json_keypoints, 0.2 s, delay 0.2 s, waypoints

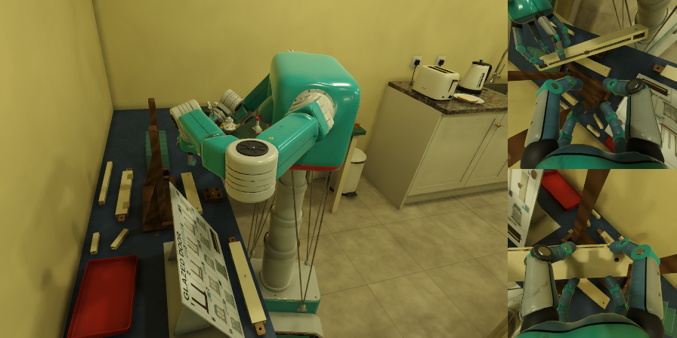R 394 25 1038, 60 50 -62, 45 -86 -26, 62, tips 0 -39 123, 40 0 121, 0 36 122, -38 0 122. L 358 191 1097, 2 -57 -82, -99 9 -9, 42, tips 0 29 122, 27 0 122, 0 -27 122, -27 0 122. Base. Camera 209 1010 1585, -4 -84 -55, -100 0 7
{"right": {"points": [322.2, -35.3, 1112.3, 375.7, 60.2, 1048.2, 412.4, -9.9, 1026.9], "thumb": [0.0, -39.1, 122.6], "index": [40.2, 0.0, 121.4], "middle": [0.0, 36.2, 122.3], "ring": [-38.2, 0.0, 122.4]}, "left": {"points": [354.9, 259.2, 1195.7, 326.9, 194.0, 1094.1, 388.3, 188.3, 1099.7], "thumb": [0.0, 28.5, 122.2], "index": [26.8, 0.0, 122.1], "middle": [0.0, -26.8, 122.1], "ring": [-26.8, 0.0, 122.1]}, "base": [0.0, 0.0, 0.000]}

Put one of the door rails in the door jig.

{"right": {"points": [322.1, -36.2, 1113.6, 378.8, 53.2, 1047.9, 408.8, -3.8, 1030.2], "thumb": [0.0, -11.9, 113.1], "index": [4.2, 1.0, 105.5], "middle": [-4.0, 2.2, 107.3], "ring": [-2.1, 1.0, 108.3]}, "left": {"points": [350.1, 223.3, 1133.4, 305.2, 141.0, 1051.6, 370.1, 141.2, 1042.1], "thumb": [0.0, 29.6, 122.6], "index": [29.8, 0.0, 122.7], "middle": [0.0, -29.8, 122.7], "ring": [-29.8, 0.0, 122.7]}, "base": [0.0, 0.0, -0.001]}
